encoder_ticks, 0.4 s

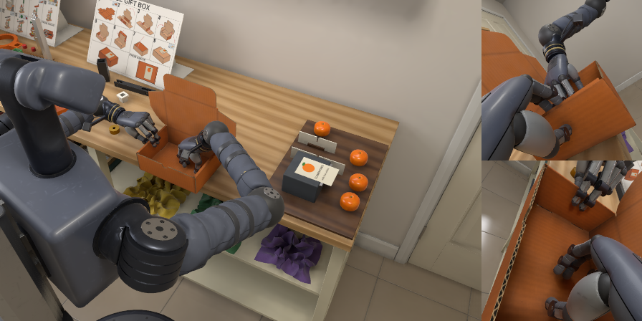R joints 65 7 -83 74 80 -52 -26, 499 136 817, 0 1 -100, 6 100 1, 33, tips 16 22 124, 23 69 125, 6 70 124, -10 41 61, -22 40 56. L joints 9 45 -5 80 125 -79 -89, 468 282 850, 17 -66 -73, -18 71 -68, 8, tips 15 -40 121, 24 -64 125, 5 -61 126, -10 -43 56, -22 -42 51. Torso joints 672. Base. Camera -170 -604 1815, 56 45 -70, 64 -77 2
2787,2126,1105,2893,2963,1452,1754,33,16,22,124,23,69,125,6,70,124,-10,41,61,-22,40,56,2147,2556,1996,2961,3467,1146,1033,8,15,-40,121,24,-64,125,5,-61,126,-10,-43,56,-22,-42,51,672,0,0,2048

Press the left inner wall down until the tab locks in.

2773,2123,1100,2876,2964,1461,1735,30,15,25,124,23,70,125,6,71,124,-11,41,61,-21,40,56,2191,2633,1911,3062,3337,1219,1161,0,17,-57,115,22,-49,120,5,-48,118,-11,-43,56,-21,-42,51,672,0,0,2048
